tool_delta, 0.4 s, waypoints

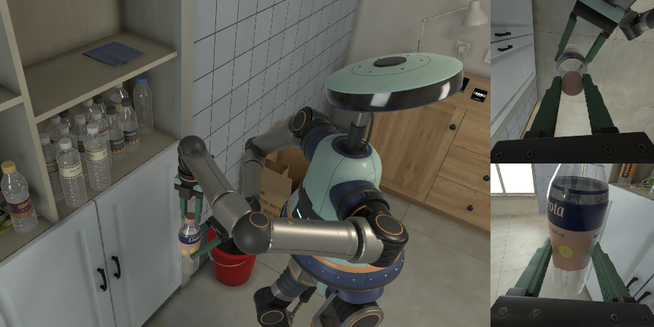R -79 990 861, -77 22 -59, -61 0 79, 53. L -74 865 866, 0 100 -1, 93 -1 -37, 30. Camera 988, 5 61 79, 100 -9 0

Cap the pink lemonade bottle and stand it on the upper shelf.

R500500500500500501491 L500500499500500586470
